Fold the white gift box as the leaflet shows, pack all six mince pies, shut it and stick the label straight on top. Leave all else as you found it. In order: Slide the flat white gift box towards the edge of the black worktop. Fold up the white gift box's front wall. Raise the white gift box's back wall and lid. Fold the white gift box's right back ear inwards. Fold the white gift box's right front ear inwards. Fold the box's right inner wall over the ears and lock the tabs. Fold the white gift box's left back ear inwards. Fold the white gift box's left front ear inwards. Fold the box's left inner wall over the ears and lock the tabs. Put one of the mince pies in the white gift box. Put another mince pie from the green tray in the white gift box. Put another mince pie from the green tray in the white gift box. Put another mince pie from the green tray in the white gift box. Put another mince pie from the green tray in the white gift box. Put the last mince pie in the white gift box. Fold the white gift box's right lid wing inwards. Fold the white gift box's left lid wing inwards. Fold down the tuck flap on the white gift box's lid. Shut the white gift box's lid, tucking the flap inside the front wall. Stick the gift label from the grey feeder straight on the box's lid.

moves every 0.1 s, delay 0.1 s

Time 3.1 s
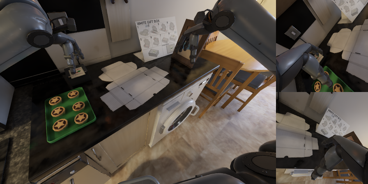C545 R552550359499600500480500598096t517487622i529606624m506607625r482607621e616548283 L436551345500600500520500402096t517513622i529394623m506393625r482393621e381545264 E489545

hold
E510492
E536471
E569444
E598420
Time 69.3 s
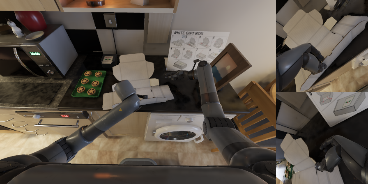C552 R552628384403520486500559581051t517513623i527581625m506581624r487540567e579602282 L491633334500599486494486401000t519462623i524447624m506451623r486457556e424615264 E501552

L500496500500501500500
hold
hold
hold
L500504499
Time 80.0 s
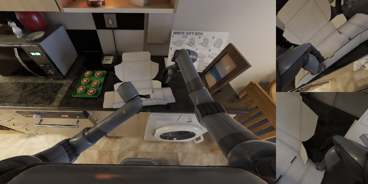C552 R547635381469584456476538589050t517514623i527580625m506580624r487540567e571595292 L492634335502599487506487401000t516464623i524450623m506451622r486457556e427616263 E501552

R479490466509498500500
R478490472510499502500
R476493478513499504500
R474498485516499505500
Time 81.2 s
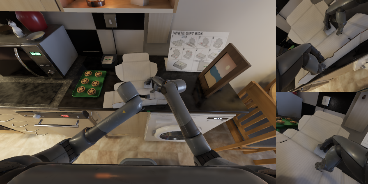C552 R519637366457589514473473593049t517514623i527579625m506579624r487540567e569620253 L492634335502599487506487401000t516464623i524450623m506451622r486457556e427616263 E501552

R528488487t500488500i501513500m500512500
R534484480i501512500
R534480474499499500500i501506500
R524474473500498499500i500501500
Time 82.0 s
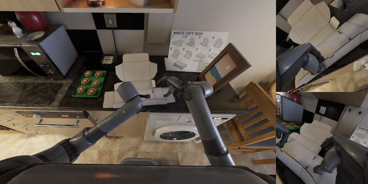C552 R537620347458589517471470591074t517502623i528592625m506592624r487540567e582618237 L492634335502599487506487401000t516464623i524450623m506451622r486457556e427616263 E501552

R499525484510493499500e499497467
R498528503508493500500
R498523519506493501500
R496514530505491502500
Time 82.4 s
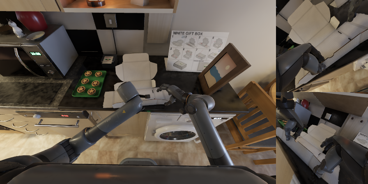C552 R536627339458587525461458582073t517502623i528591625m506592624r487540567e583617224 L492634335502599487506487401000t516464623i524450623m506451622r486457556e427616264 E501552

R493505536504490502500 L499514500
R483501534502487501500
R472501528499484500500
R464502517497483497500t499502501
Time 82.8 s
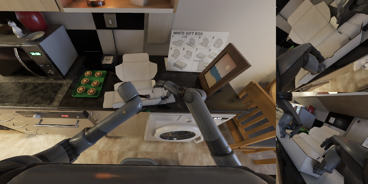C552 R531631352453585523450453572075t517500623i528591625m506592624r487540567e587615240 L492634335502599487506487401000t516464623i524450623m506451622r486457556e427616263 E501552

R461503504495484495500t499503501
R462504492493485493500t500505501
R467504483492485492500e494496521
R477503483494488493500t501504500
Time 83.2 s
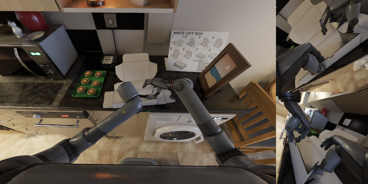C552 R516631353455589505430462560074t516501624i528591625m506592624r487540567e587612256 L492634335502599487506487401000t516464623i524450623m506451622r486457556e427616263 E501552

R487502489497493496500 L499513500
R502501501501499500500
R516499514505505504500t501500500
R523499520507508505500
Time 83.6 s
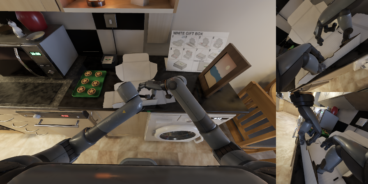C552 R510632347461592496421469553070t516505624i528591625m506592624r487540567e586612260 L492634335502599487506487401000t516464623i524450623m506451622r486457556e427616263 E501552

R522500519507508505500t501499500
R515500513505505504500t500498500
Rt500498500
Rt500498500
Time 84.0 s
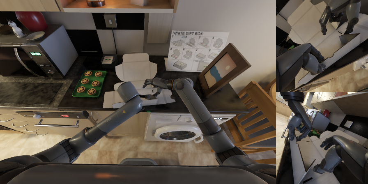C552 R518631354455589509429458557071t517504624i528591625m506592624r487540567e587613256 L492634335502599487506487401000t516464623i524450623m506451622r486457556e427616263 E501552

hold
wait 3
R499502503
hold
hold
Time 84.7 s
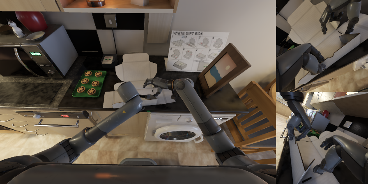C552 R518631355455589509429458557073t517502624i528591625m506592624r487540567e587613256 L492634335502599487506487401000t516464623i524450623m506451622r486457556e427616263 E501552

R516487494t500501500i500499500m500498500
R532475486501501500500t500506500i499493500m500493500 L499512499
R538480482505503502500t500511500i499488500m500488500 L499507499
R538493481508506504500t500511500i499489500m500489500 L499501500
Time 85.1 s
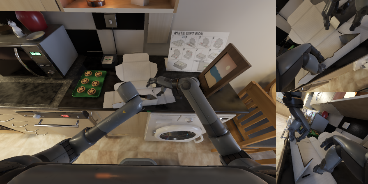C552 R525626351455589511430457557069t517504624i527589625m506589624r487540567e591611252 L492634335502599487506487401000t516464623i524450623m506451622r486457556e427616263 E501552

R538503480511509505500i500497500m500497500r500500499 L499490500
R538508479514510505500t500499500i500499500m500499500 L499480501
R538511477515510506500t500499500i500499500e486503445 L499480500
R538512478514510506500t500510499i499493500m500494500r500500499e485500451 L500487499
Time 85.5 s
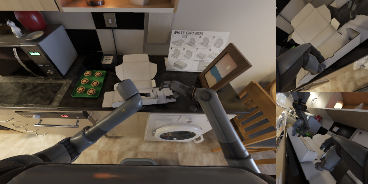C553 R542625343451582531440443557050t517514624i527580625m506581624r487540566e593612229 L491630334501599486506486401000t516464623i524450623m506451622r486457556e428616264 E501552

R536514481513510506500t500502500i500498500m500498500r500500501e478502460 L500494500
R532516486511509505500t500506500i500497500m500497500r500501500 L500499501
R520519498507505503500t500497500i500502500m500502500r500500501
R507521512503502501500i500502500
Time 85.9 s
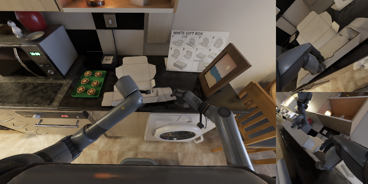C552 R557630336451569553455428552043t517517624i526577625m506577624r487540567e584613212 L491626334501599486506486401000t516464623i524450623m506451622r486457556e429615266 E501552

R496515523
R489506527 L500502500
R486499527 L500509500
R487495524 L499518500
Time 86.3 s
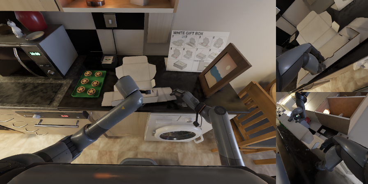C553 R557636344451567556456426551047t517515623i526578625m506579624r487540567e582616219 L491627334501599486506486401000t516464623i524450623m506451622r486457556e429615265 E501552

R491489518 L499524499
R494483511 L500525499
R490476504499500499500 L500518499
R482471500498499498500 L500513498
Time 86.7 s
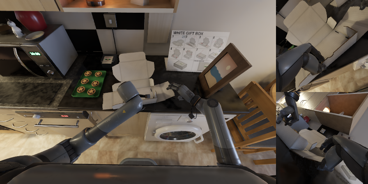C552 R553632352451567556456426551048t517514623i526578625m506579624r487540567e583617226 L491634334501599487506487401000t516464623i524450623m506452622r486457556e427616262 E501552

R476472500497498497500
R471474501496497497500
R466478501495497496500
R463482500495497495500t501502500
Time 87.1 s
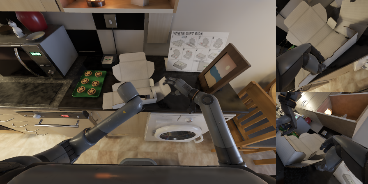C552 R543619352453571551452430553048t516514623i526578625m506579624r487540567e587616229 L491635335501599487506487401000t516464623i524450623m506452622r486457556e427617263 E501552

R461489500494498495500e488506516
R461494501494498494500t501503500e484508518
R472499501494498494500
R489502501494497494500
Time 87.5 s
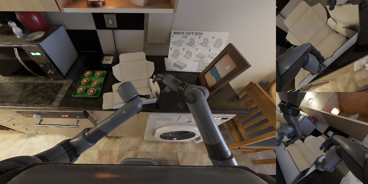C552 R527613351457579543444439556048t516514623i526578625m506579624r487540567e583618237 L491634335501599487506487401000t516464623i524450623m506452622r486457556e427617263 E501552

R515502501493495491500
R537501500492494488500t501500500i500501500m500501500
R548498497493497489500
R549496492495500491500t501498500i500501500e524486494
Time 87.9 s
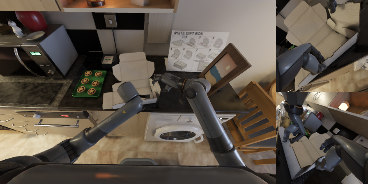C552 R532614349466588532433453557046t517516623i526579625m506579624r487540567e590614243 L492634335502599487506487401000t516464623i524450623m506452622r486457556e427616263 E501552

R549494488496503493500t500498500e519489485
R546494487497505494500e516490482
R529496492e509493487
R512499499499501498500
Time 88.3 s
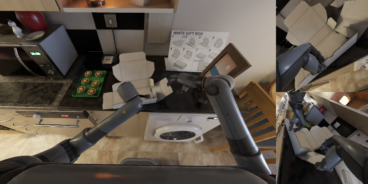C552 R553612344478593528430465562049t517514623i526579625m506580624r487540567e599609237 L492634335502599487506487401000t516464623i524450623m506452622r486457556e427616263 E501552

hold
hold
hold
R500501502
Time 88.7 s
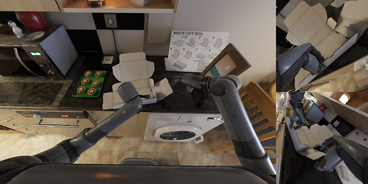C552 R556611343480594528430466563049t517514623i526579625m506580624r487540567e600608236 L492635335502599487506487401000t516464623i524450623m506452622r486457556e427617263 E501552

hold
L500510499
L500508499
L500507500
hold
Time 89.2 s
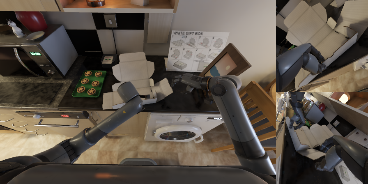C552 R556611343480594528430466563049t517514623i526579625m506580624r487540567e600608236 L491634334501599487506487401000t516464623i524450623m506451622r486457556e427616262 E501552

L500506499
R500501501
L500506500
hold
hold
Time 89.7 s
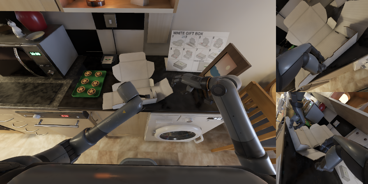C552 R556611343480594528430466563049t517514623i526579625m506580624r487540567e600608236 L491634334501599487506487401000t516464623i524450623m506451622r486457556e427616262 E501552

Lt504473489i499511495m500509495
L500505499t501488496i500505498m500504498
Lt500501500i500499500m500499500
hold
Lt500501499i500498500m500497500
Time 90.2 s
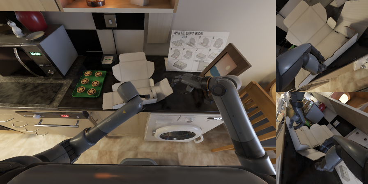C552 R556612343480594528430466563049t517514623i526579625m506580624r487540567e600608236 L491634334501599486506486401000t517466623i524450623m506452622r486457556e427617262 E501552

Lt500501499i500498500m500497500
Lt500503499i501494500m500494500
Lt500509500i501485501m500486502r500501505
Lt501513501i502483501m500482502
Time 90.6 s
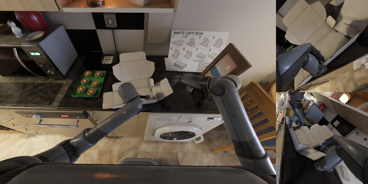C552 R556612343480594528430466563049t517514623i526579625m506580624r487540567e600608235 L491636334501599486506486401005t516469623i524446623m506447622r486457556e427617262 E501552

Lt500510501i501487501m500486502r500501505
Lt500504500m500492501r500501505
Lt500499500r500501505
Li500499500r500501504
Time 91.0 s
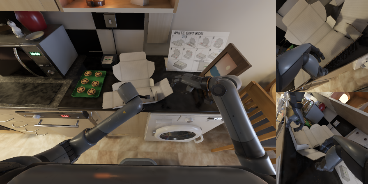C552 R556612343480594528430466563049t517514623i526579625m506580624r487540567e600608235 L491636334501599486506486401034t517480623i526429625m506430624r487459563e427617262 E501552

hold
hold
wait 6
L500493500
L500483500
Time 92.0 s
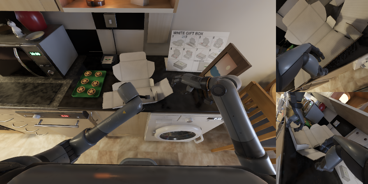C552 R556612343480594528430466563049t517514623i526579625m506580624r487540567e600608235 L491636334501599486506486401034t517479623i526428625m506429624r487460567e427617262 E501552

L500470499
L498461499t500499500i500501500m500501500
L487463503t500498500
L473472508t500492499i500504499m500504499r500500498
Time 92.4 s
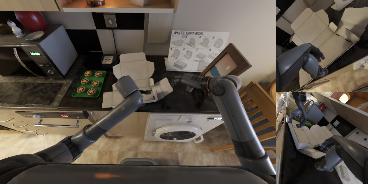C552 R556612343480594528430466563049t517514623i526579625m506580624r487540567e600608235 L491624333501599486506486401033t517478623i526429625m506429624r487460567e430616266 E501552

L460480512t500499500i500499500m500500501r500500501
L453484515t500494499i500503500m500503500r500500499
L463489512t500502501i500500501m500500501r500500501
L480494506
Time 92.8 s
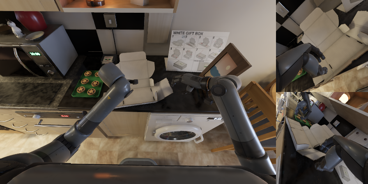C552 R556612343480594528430466563049t517514623i526579625m506580624r487540567e600608235 L475614338501599486506486401027t517474623i526430624m506431625r487460566e425614267 E501552

L493498502m500499500
Lt500501500
L500500500
hold
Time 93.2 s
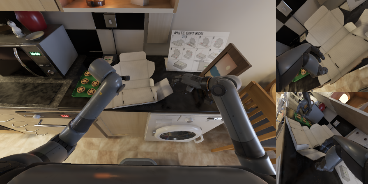C552 R556612343480594528430466563049t517514623i526579625m506580624r487540567e599608235 L470612340501599486506486401028t517476624i526431625m506431625r487460567e422613267 E501552

hold
hold
R503503500498504503500t500496500i500505500m500504500 L488510518497495496500e498498503
R506507500496508505500t500490500i501510500m500510500 L474520536493489491500
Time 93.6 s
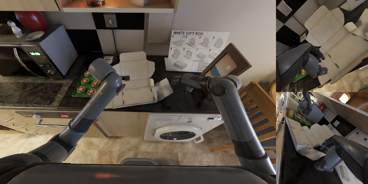C552 R556612343480594528430466563049t517514623i526579625m506580624r487540567e600608235 L470612340501599486506486401029t517476624i526431625m506431625r487460567e422613267 E501552

R506508501495509505500t500485500i501515500m500515500 L468525543491487489500
R505508502495509505500t500483500i501513500m500517500 L468525543492488489500
R505508501495509505500t500484499i501513500m500516500 L468524542492488490500
R506508500495509505500 L469523540492488490500
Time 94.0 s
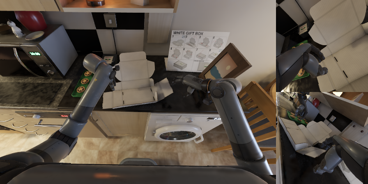C553 R558615343476594524441466574079t517499624i528594625m506595625r487540567e597610233 L458622356519595475519472406029t517476624i526431625m506431625r487460567e423611271 E501552

R506507500495509505500t500495499i501505499 L475523536494489491500
R505507501495509505500i500503499 L483522531495490493500
R505507501496509505500 L499518519497494496500
R505507501496509505500 L514513508499497498500t500497500i500504500m500503500
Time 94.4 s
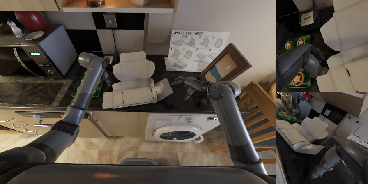C552 R561618343471594520455468583096t517489622i529602625m506605624r487540567e595611231 L448631372536588469529458414029t517476624i526431625m506431625r487460567e425606280 E501552

R506506500495509505500 L520510502t500494500i499506500m500505500
R506506500495509505500 L519508500501501500500i499506500m500505500
R505507501495509505500 L512505499501504500500t500495500i499507500m500505500
R504507502495509505500 L504501499500505500500t500496500i499507500m500505500
